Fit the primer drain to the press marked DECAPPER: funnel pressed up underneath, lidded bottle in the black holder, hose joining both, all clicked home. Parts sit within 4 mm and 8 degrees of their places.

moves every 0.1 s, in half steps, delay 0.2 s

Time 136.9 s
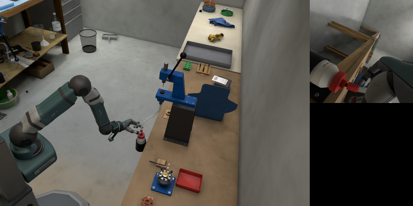C541 R505786508592537487514500599016t515525624i515568626m506544574e432678473

Rt500504500i500494500
Rt500504500i501494500
Rt500504500i500499499
Rt500504500
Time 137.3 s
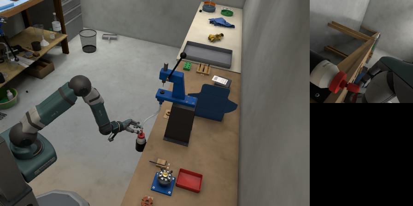C541 R505786508592537487514500599008t515530624i515562626m506543574e432678473

R500500498t500504500
Rt500504500
Rt500506498i501492498
Rt502517493i504480493m500500497
Rt502521491i504477491
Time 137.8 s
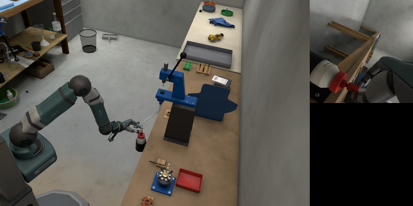C541 R505786508592537487514500599004t515534624i515563625m506544574e432678473

Rt502522491i504477491m500500497
Rt502525489i504474489m500500497
Rt503527488i504473487m500500497
Rt502530485i502469484m500500497
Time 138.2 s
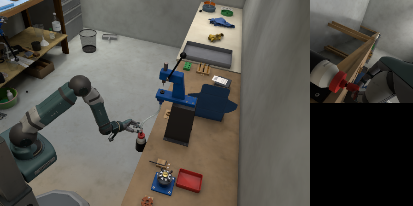C541 R505786508592537487514500599001t516536624i517560625m506544571e432678473

Rt504534482i505466481m500500497
Rt505534483m500500497
Rt504531485i506468484m500500497
Rt503525490i505474489m500500497
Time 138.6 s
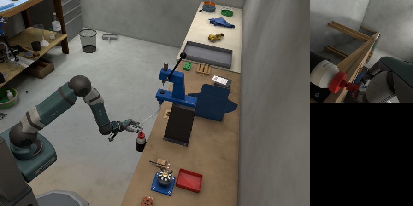C541 R505786508592537487514500599000t515537623i516560625m506544568e432678473

Rt502518494i503481493m500500497
R503500495m500501498
R505502493500502500500i504480492
R505504493
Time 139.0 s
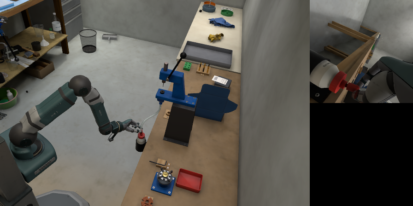C541 R505786508592537487514500599001t515536624i515560625m506544564e432678473

R503508495t503523491i504475490
R501512496t503527488i504472487
R501514496t504530486i505468485
Rt505533483i507465482
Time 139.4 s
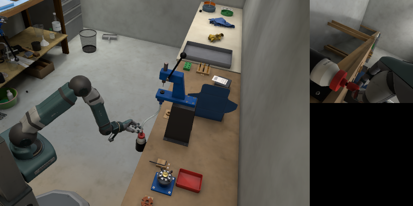C541 R506786507592537486515500599001t515537624i517561626m506545563e432679472

Rt506536480i508462479
R500510498t506537479i509461478
hold
R500508498
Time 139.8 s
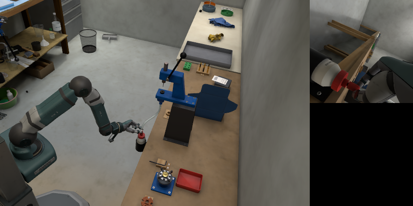C541 R506787507592537486515500599000t515537624i515560625m506545563e433679473

R502514498t506537480
R501518496
R499520496
R499524494
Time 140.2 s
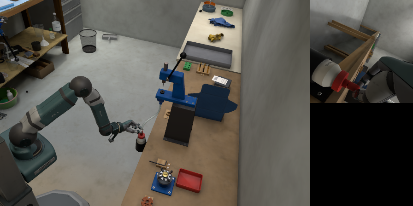C541 R506787507592537486515500599000t515538624i515561625m506545563e433680473

hold
hold
hold
R500510498
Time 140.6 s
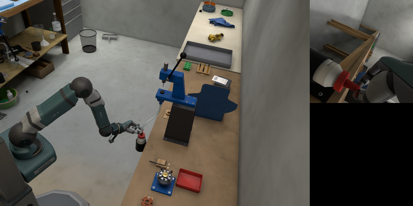C541 R506788507592536486515499599000t513538624i515561626m506545563e434681473

R500502500
R500500502
hold
hold
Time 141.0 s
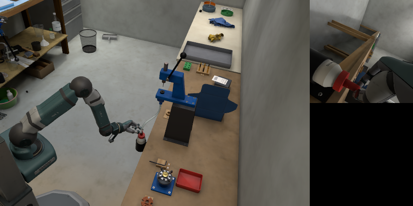C541 R506788507592537486515499599000t514538624i515561626m506545563e433680473

Rt506536481i508461478
Rt504525488i505471486m500500502
Rt502501498i502494496m500500505
Rt501483501i499511500m500498508
Rt501481501i499514500m500499508
Rt500482501i498515501
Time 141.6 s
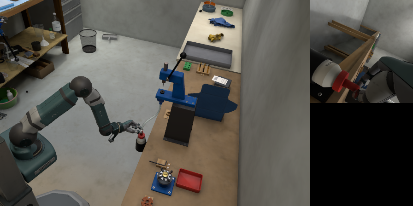C541 R506787507592537486515500599001t514537624i517561625m506545565e433680473

Rt500492500i499507500
Rt500499500i500501500m500500502
hold
hold
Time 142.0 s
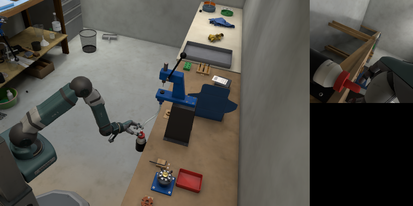C541 R506788507592537486515500599027t515518624i515576626m506544573e433680473

R484494502500498500500t500495500i500505500
R466486504500496500500t500490500i500509500
R446476508500494500500t500491500
R434472509500492500500
R432472509500490500500i500502500
